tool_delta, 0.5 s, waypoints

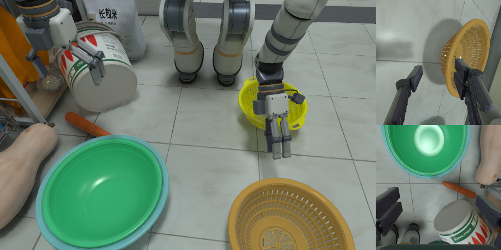R -268 356 453, 0 100 0, -99 0 13, 120. L 220 565 397, 11 76 -64, 12 -65 -75, 56. Camera 712, -2 76 65, 100 3 0

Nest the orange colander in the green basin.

R500500500 L491529533500488512500
